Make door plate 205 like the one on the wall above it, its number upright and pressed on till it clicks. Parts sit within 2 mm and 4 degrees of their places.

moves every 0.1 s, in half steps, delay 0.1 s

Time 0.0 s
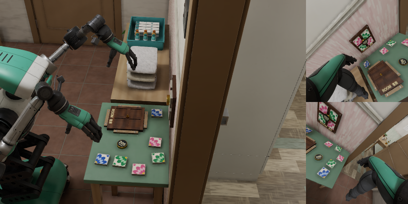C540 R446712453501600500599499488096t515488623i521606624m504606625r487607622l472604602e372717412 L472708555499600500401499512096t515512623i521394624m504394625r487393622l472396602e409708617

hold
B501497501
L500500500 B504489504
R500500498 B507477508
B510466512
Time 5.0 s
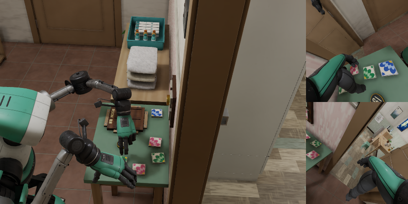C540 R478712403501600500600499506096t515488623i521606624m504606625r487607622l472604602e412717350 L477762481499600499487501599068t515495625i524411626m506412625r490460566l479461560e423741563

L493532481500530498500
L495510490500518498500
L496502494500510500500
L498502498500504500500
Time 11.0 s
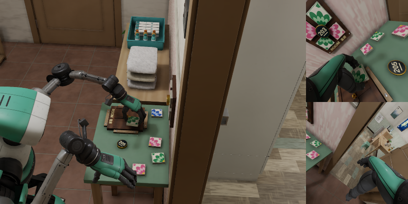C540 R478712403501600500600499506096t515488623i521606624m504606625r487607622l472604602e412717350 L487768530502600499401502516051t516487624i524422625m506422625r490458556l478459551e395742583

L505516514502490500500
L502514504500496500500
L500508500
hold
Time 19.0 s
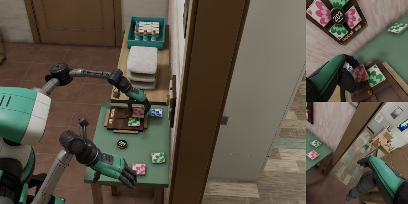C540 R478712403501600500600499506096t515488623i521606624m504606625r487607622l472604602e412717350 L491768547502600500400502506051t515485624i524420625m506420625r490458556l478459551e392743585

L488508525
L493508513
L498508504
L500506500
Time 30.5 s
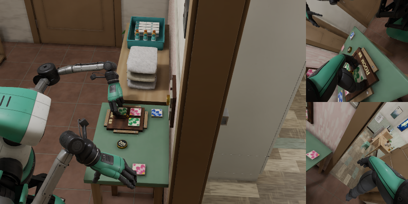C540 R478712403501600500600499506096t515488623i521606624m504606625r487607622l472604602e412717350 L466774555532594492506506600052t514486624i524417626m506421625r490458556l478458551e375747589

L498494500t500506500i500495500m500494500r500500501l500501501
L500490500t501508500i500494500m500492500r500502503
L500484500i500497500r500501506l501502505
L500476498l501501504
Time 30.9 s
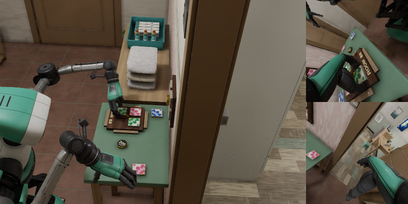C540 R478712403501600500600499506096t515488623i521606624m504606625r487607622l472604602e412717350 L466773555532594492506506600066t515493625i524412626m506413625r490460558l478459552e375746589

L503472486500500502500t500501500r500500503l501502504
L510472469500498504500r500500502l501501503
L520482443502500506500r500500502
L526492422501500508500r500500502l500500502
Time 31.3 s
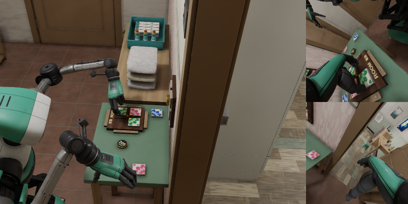C540 R478712403501600500600499506096t515488623i521606624m504606625r487607622l472604602e412717350 L468767550531595492506506600069t515495625i524412626m506412625r490460563l479462557e379746588

L532498402501500510500r500500502e566500483
L537498391501500510500r500500502e576496476
L539498387503500510500l500499501
L539500387501500512500
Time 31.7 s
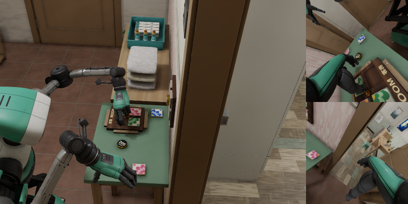C540 R478712403501600500600499506096t515488623i521606624m504606625r487607622l472604602e412717350 L475767528523597494506505600069t515495625i524412626m506412625r490460566l479462559e393747585

L539498385501500512500
L537498387501498510500e585490444
L537498387501498510500e579486438
L539498387501500510500e578486428
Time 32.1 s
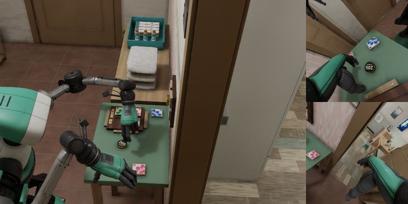C540 R478712403501600500600499506096t515488623i521606624m504606625r487607622l472604602e412717350 L483767504513599496505504600069t515495625i524412626m506412625r490460566l478461560e412746574

L539498387501500510500e572486419
L537502389501500510500e567488413
L534512398501500508500e555494416
L529526412501500508500e542502423
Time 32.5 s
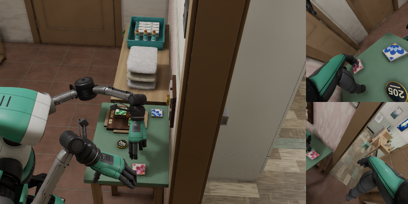C540 R478712403501600500600499506096t515488623i521606624m504606625r487607622l472604602e412717350 L491768479504600497505502600069t515495625i524412626m506412625r490460566l478461560e428743556

L523526436
L516524455500498502500
L510514475500498502500
L505506488
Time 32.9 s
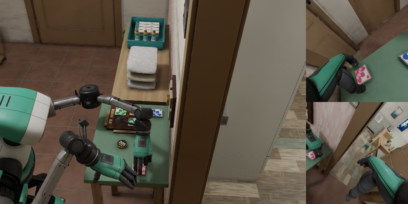C540 R478712403501600500600499506096t515488623i521606624m504606625r487607622l472604602e412717350 L495772467500600498504502600069t515495625i524412626m506412625r490460566l478461560e436744543

L502502496
L500504500
hold
hold
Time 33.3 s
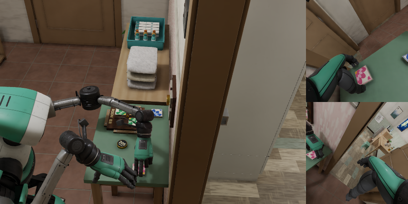C540 R478712403501600500600499506096t515488623i521606624m504606625r487607622l472604602e412717350 L495774465500600498504502600069t515495625i524412626m506412625r490460566l478461560e436744541

hold
L496500502
L494502504500502500500
L494504506
L494508506
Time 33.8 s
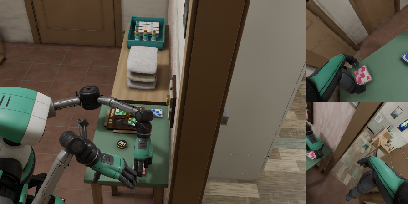C540 R478712403501600500600499506096t515488623i521606624m504606625r487607622l472604602e412717350 L495774466500600498504502600069t515495625i524412626m506412625r490460566l478461560e436744542

L494512504
L496516500
L498514500
L500510500
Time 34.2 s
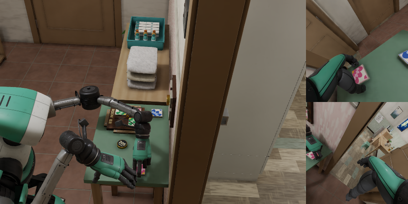C540 R478712403501600500600499506096t515488623i521606624m504606625r487607622l472604602e412717350 L494777466500600498505502600069t515495625i524412626m506412625r490460566l478461560e435746543

hold
hold
hold
Lt500495500i500505500m500506501
Lt500489500i500511500m500511501
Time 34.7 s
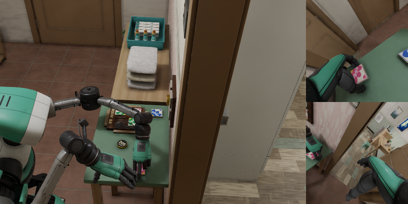C540 R478712403501600500600499506096t515488623i521606624m504606625r487607622l472604602e412717350 L494778466500600498505502600068t515495625i524412626m506412625r490460566l478461560e435747543

Lt500497500i500501500m500501500
Lt500490499i499504500m500504499r500500498l501500498
Lt501482498i499508499m500508498r500500497
Lt501478497i499512499m500512498r500500497l501500497
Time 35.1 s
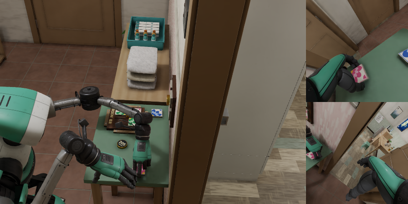C540 R478712403501600500600499506096t515488623i521606624m504606625r487607622l472604602e412717350 L494778466500600498505502600056t515488624i524417626m506417625r490460566l479461559e435747543

Lr500500497
Lt501478496i499512499m500512498r500500497l500500498
L500494502r500500497l500500498
L500484502r500500497l500500498
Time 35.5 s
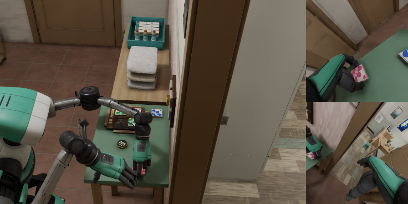C540 R478712403501600500600499506096t515488623i521606624m504606625r487607622l472604602e412717350 L494778466500600498505502600051t515485624i524420626m506420625r490460561l479461556e435747543

L495470508500496500500r500499497l500499498
L490460521500486500500e488478529
L482458547500470500500r500499498l500499498e469476562
L472464574500454500500e449482588
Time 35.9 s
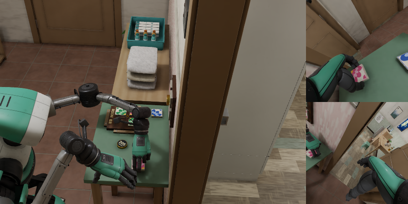C540 R478712403501600500600499506096t515488623i521606624m504606625r487607622l472604602e412717350 L493772470500600498497502600051t515485624i524420626m506420625r490459558l479460553e434744546

L462474595498440500500e425488609
L455488613498428500500r500499499l500499499e405492613
L452498621500422502500e392496604
L452496621500422502500e389496586
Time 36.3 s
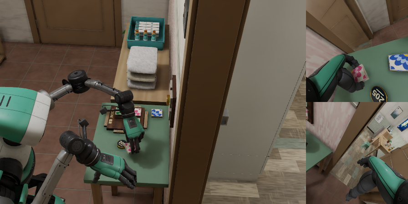C540 R478712403500600500600500506096t515488623i521606624m504606625r487607622l472604602e412717350 L485768492501600498451502587051t515485624i524420626m506420625r490458557l478459552e419741568

L452500621500422502500t502478496r499499499e388502570
L452500623500420502500e387500555
L455498617500424502500e401504538
L460498603500434502500e418510526
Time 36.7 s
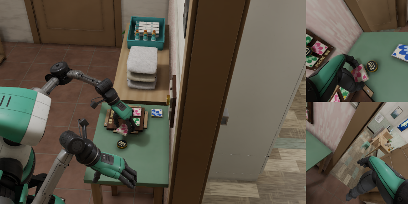C540 R478712403501600500600499506096t515488623i521606624m504606625r487607622l472604602e412717350 L474768518502600498411503545051t515485624i524420626m506420625r490457556l478458551e394741584

L469500584502446502500
L477502562502460502500
L485506541502474502500
L492510521502486502500
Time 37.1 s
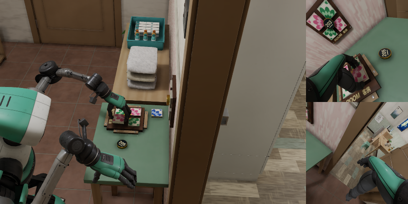C540 R478712403501600500600499506096t515488623i521606624m504606625r487607622l472604602e412717350 L468768534502600499400502510051t515485624i524420626m506420625r490457556l478458551e379743588

L497512510502494500500
L500510504
hold
hold
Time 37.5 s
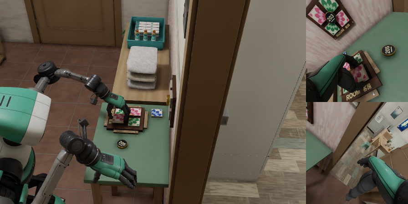C540 R478712403501600500600499506096t515488623i521606624m504606625r487607622l472604602e412717350 L468770536502600500400502505051t515485624i524420626m506420625r490457556l478458551e376744589

hold
L502504496500500502500
L503508492
L503512492502500502500
L502512494
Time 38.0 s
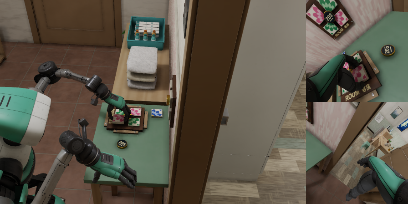C540 R478712403501600500600499506096t515488623i521606624m504606625r487607622l472604602e412717350 L468771536501600500400501505051t515485624i524420626m506420625r490457556l478458551e377744588

L502510498
L500508500
L498506500
L498506500
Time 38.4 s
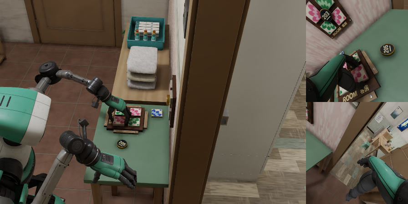C540 R478712403501600500600499506096t515488623i521606624m504606625r487607622l472604602e412717350 L469774535500600501400500505051t515485624i524420626m506420625r490457556l478458551e378744588

hold
hold
hold
L500498500t500489499i500506500m500506499
